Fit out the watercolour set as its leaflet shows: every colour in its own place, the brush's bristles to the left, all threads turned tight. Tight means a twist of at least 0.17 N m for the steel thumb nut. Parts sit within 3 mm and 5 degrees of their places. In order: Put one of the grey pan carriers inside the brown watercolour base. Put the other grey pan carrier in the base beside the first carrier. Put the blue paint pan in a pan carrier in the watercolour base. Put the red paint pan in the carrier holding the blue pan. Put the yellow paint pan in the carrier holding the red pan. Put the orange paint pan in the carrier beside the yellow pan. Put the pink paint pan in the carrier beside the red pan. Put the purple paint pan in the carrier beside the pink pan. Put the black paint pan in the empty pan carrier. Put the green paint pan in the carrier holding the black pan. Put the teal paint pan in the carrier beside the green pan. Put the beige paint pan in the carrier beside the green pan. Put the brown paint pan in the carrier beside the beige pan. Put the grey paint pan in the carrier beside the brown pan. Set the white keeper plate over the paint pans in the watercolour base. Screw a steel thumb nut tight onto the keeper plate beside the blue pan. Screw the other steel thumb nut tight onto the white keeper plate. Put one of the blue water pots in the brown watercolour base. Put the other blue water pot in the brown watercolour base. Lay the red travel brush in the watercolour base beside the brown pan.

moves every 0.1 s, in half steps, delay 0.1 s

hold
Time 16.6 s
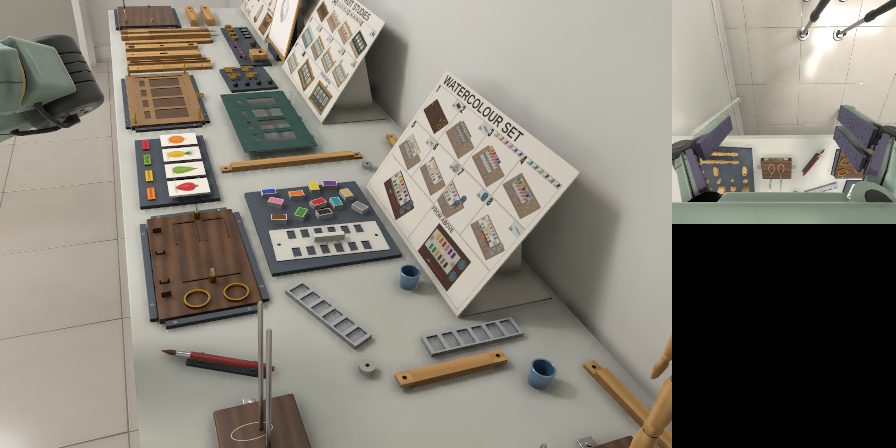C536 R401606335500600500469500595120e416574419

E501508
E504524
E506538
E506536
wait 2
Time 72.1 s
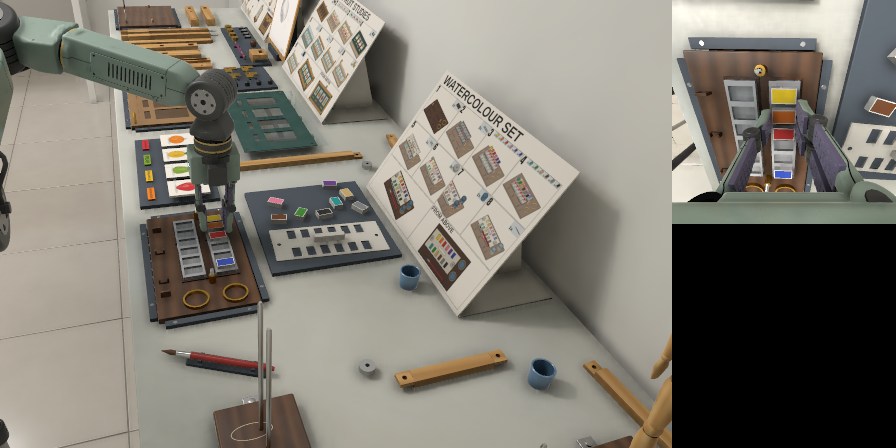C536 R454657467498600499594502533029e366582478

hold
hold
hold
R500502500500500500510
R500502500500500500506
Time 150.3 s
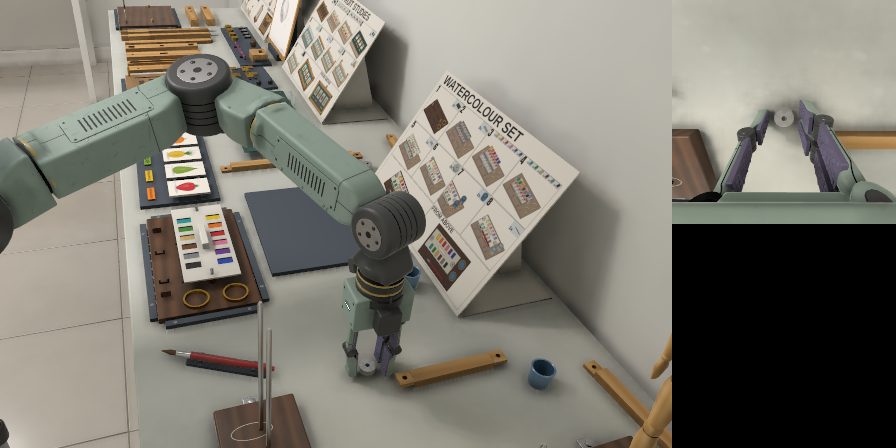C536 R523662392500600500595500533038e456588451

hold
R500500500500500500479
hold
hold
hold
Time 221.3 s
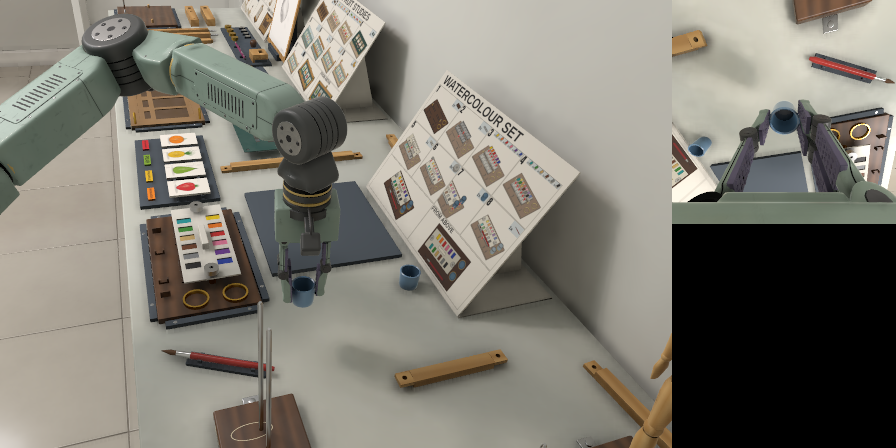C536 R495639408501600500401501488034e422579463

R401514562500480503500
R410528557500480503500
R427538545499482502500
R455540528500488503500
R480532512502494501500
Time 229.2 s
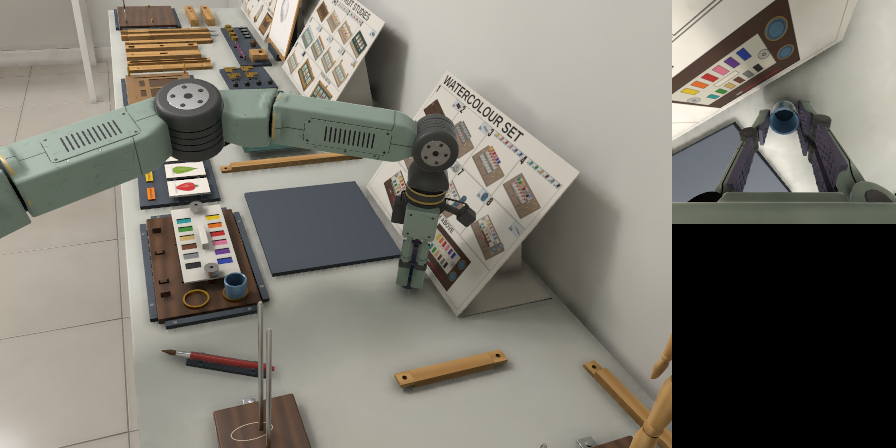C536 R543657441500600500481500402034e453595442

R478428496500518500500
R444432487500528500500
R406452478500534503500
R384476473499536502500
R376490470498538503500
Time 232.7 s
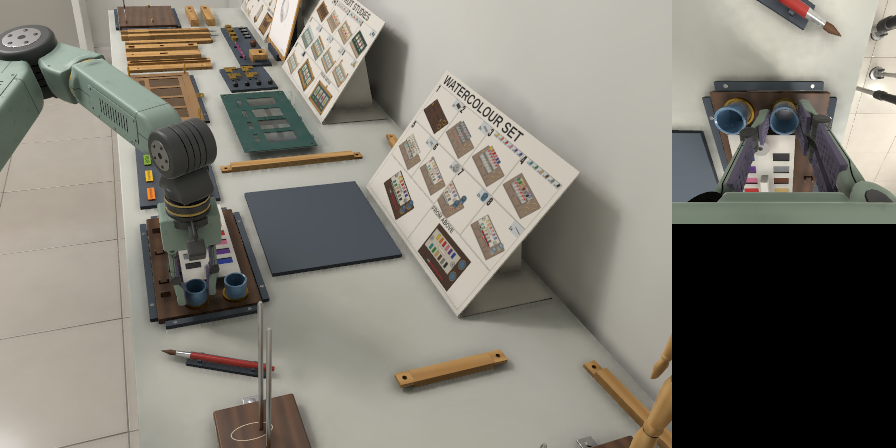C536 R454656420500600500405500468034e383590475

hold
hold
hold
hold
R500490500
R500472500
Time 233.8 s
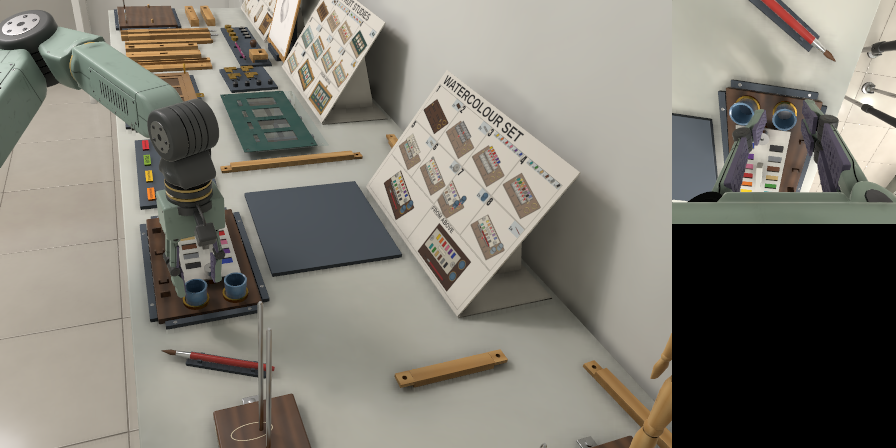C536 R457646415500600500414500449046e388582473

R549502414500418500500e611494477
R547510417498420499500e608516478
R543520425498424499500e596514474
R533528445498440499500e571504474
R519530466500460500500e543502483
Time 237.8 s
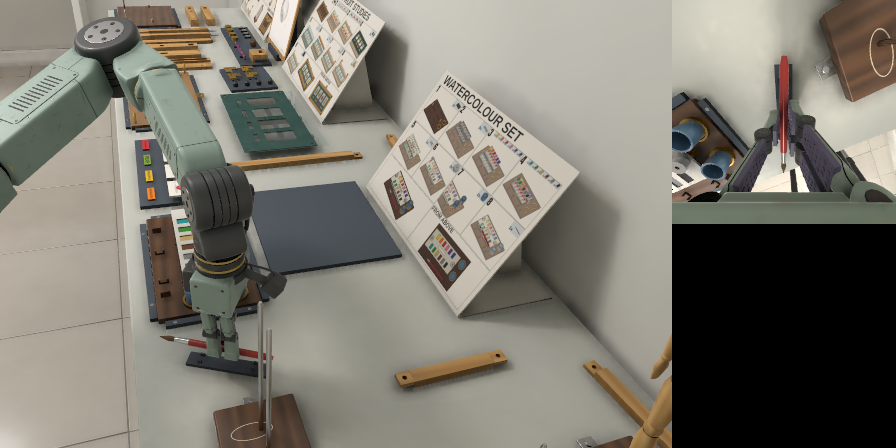C536 R471653391500600500480500402009e420581464

R445458574500548500500
R432478591500554500497
R429494594500554503500e371546539
R429502594502554504497e375552527
R428502596502554501500e371556513
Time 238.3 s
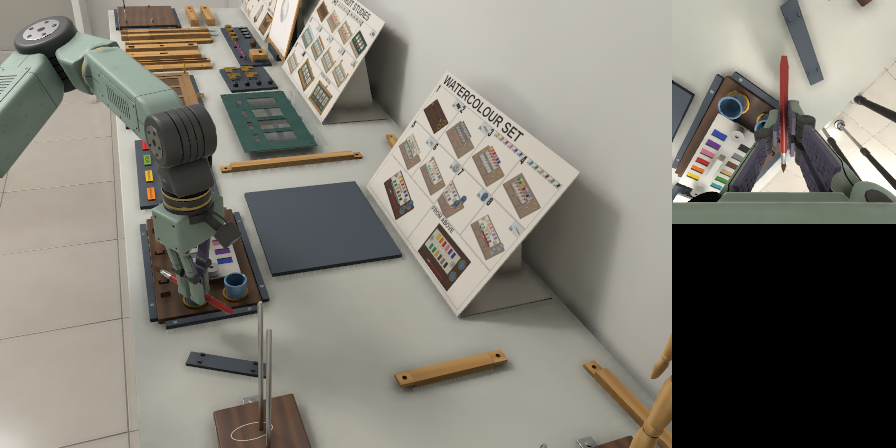C536 R456645411501600499440500420009e394585474

R426502599502556501500
R429508594502554501500
R437520585502550501500
R445534571502544501500e404518474
R463538547502532501500e434498477
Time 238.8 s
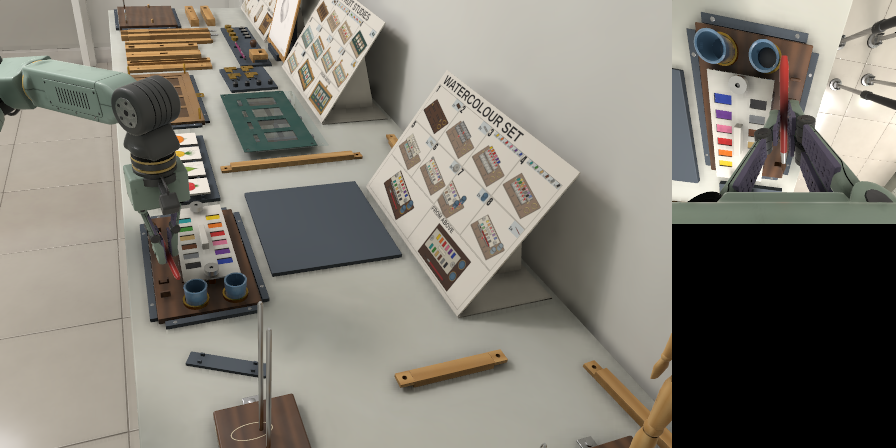C536 R439648435501600499410500456009e360600474

R482534524502520501500
R495520506
hold
hold
hold
R500502500
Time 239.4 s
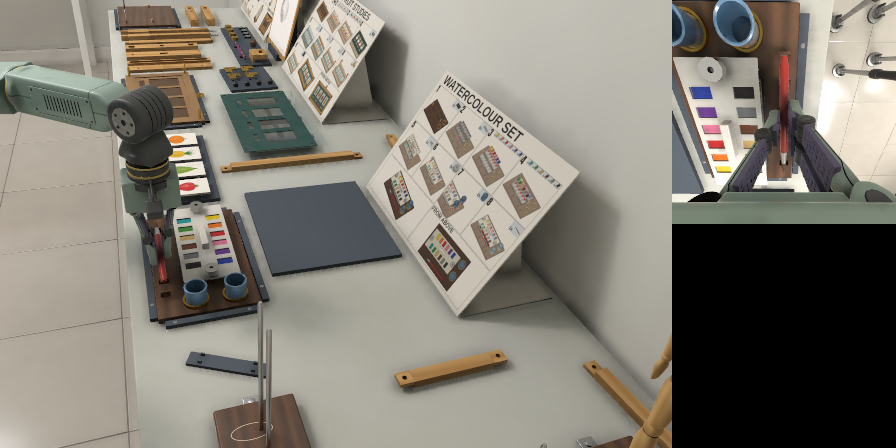C536 R435653440500600500405500468009e351601471

hold
hold
hold
R500510500
R498520499
R498520499
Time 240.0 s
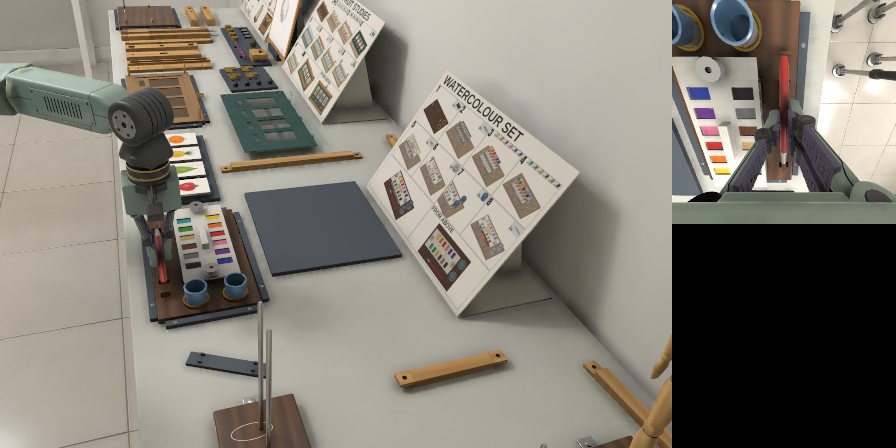C536 R435655439500600500405500468009e351602471

R500514500
R500512500
R500510500
hold
hold
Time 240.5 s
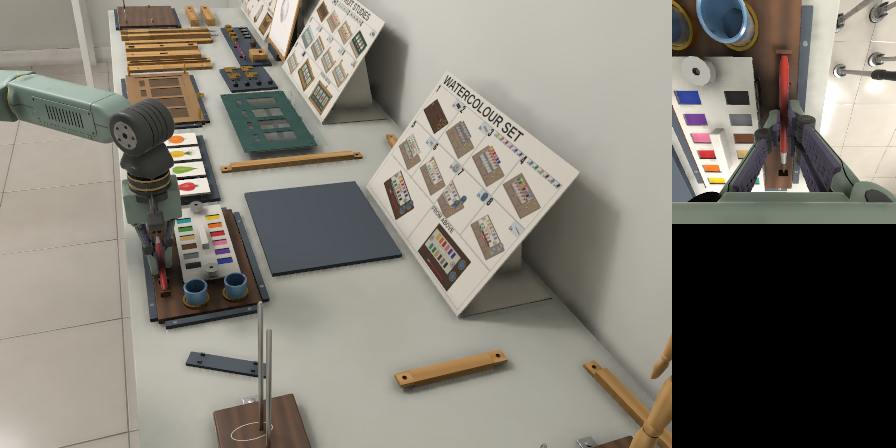C536 R435659439500600500405500468009e351604471

hold
R499500502500500500511
hold
R500500500
hold
R500490500
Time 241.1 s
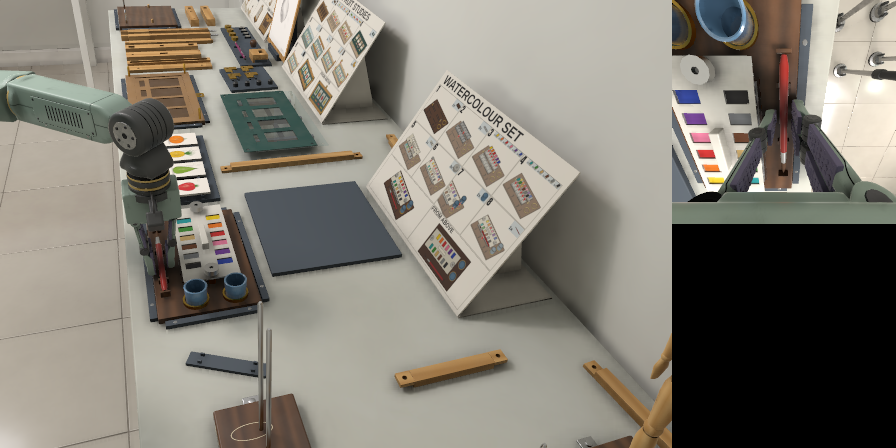C536 R435659440500600500405500468020e351604471

R500472500
R500448500
R501428498
R516412489
R535404474
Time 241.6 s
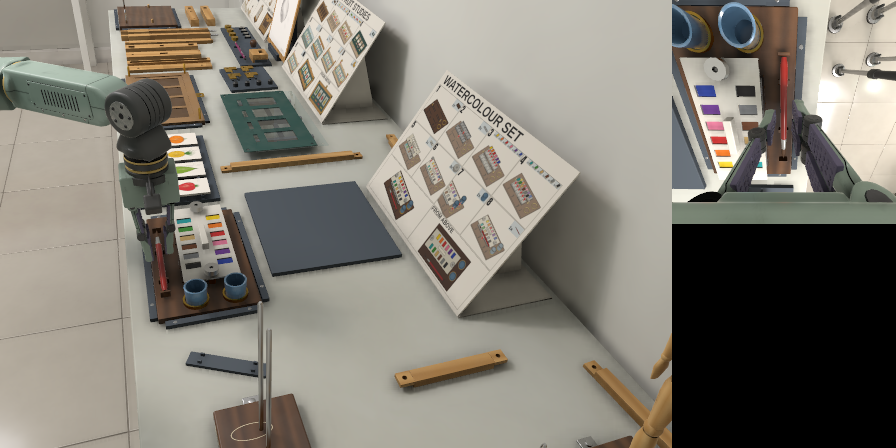C536 R435649439500600500405500467020e351599471

R556410460500500500540
R569430450500500500540
R567456453499500502540
R550474465499500502540
R528488481500500500540
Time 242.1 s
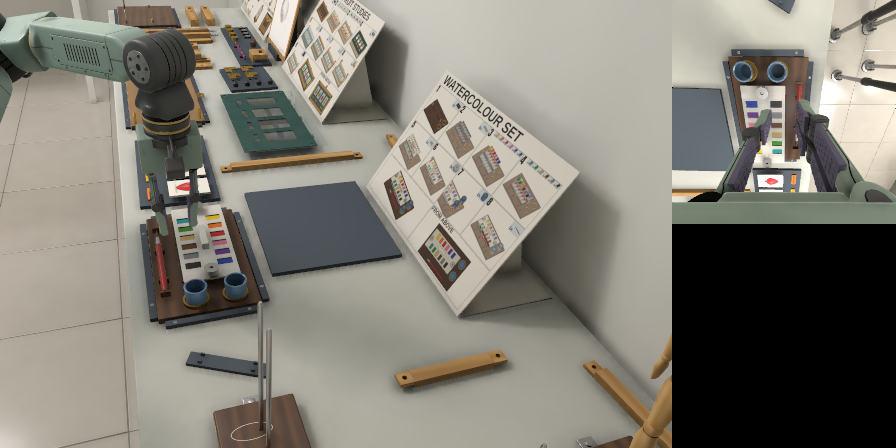C536 R449629429500600500405500468035e371583473

R512496491500500497540
R502500497498500499540
R500500500500500500540
R500500500500500500539
hold
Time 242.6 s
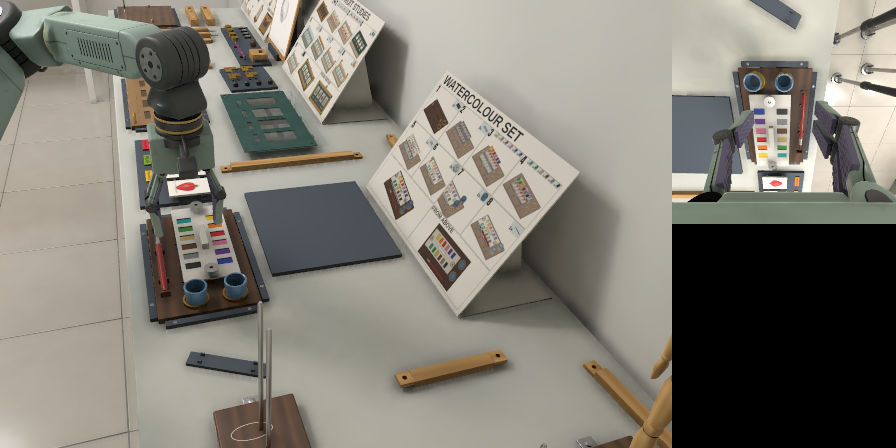C536 R452627427500600500405500468080e376581473

hold
hold
hold
hold
hold
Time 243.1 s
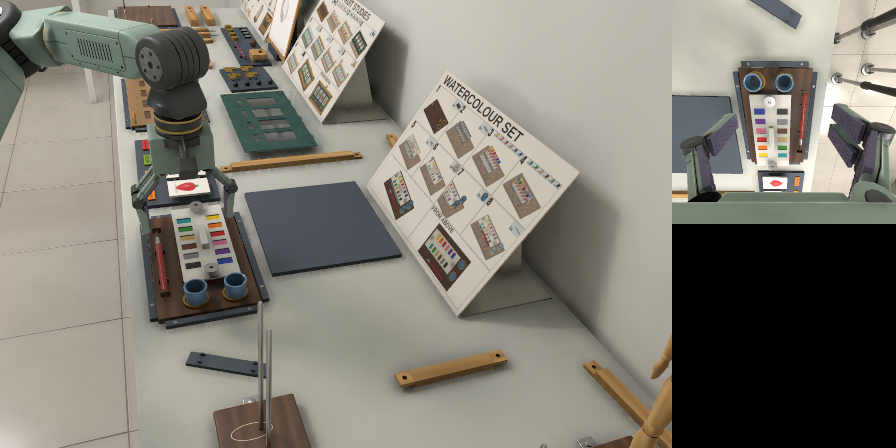C536 R452627427500600500405500468110e376581473

hold
hold
hold
hold
hold
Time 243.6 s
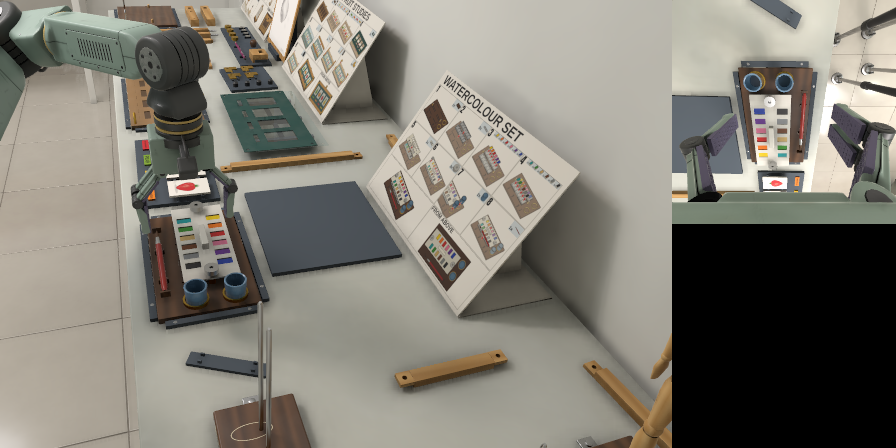C536 R452627427500600500405500467110e376581473

hold
hold
hold
hold
hold
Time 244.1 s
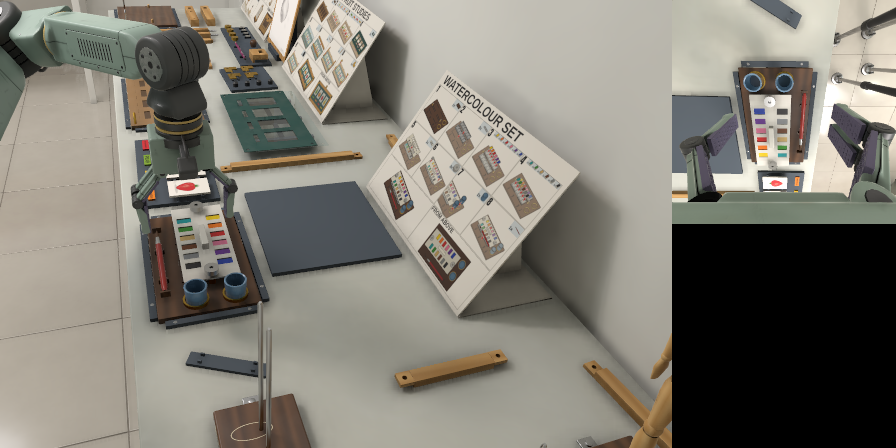C536 R452627427500600500405500467110e376581473

done
